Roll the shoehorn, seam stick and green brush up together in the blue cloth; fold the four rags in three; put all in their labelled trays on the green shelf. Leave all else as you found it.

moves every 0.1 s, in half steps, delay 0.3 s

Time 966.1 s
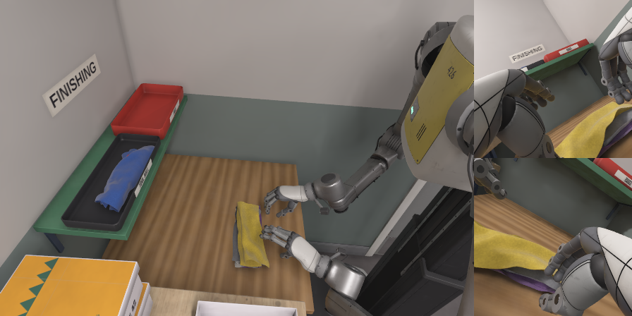C541 R545699407463593496409464521026t515529635i525572635m507572635r489573632e658645450 L542692371438563546557577472099t509507634i525391635m507391635r488391631e601632271

L503500500
hold
hold
hold
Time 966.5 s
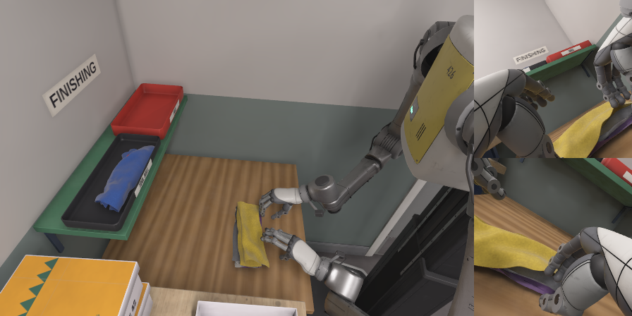C541 R540703407462592496409463516026t515529635i525572635m507572635r489573632e654646450 L542696371434559547554580475099t509507634i525391635m507391635r488391631e601634274

hold
L502498501
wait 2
R492492494500496500500
R483486489500492500500
R480486487501492498500
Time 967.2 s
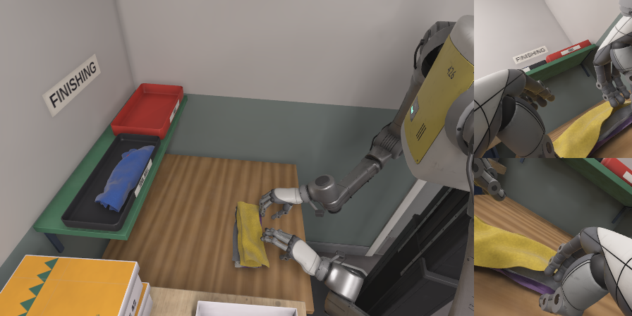C541 R541703407462592496409463516026t515529635i525572635m507572635r489573632e654646451 L542696371434560547555580475099t509507634i525391635m507391635r488391631e601634274

R483490489501492498500e474500510
R486492492501492498500e476500511
R489496494501492498500e480500510
R492506494e486502502
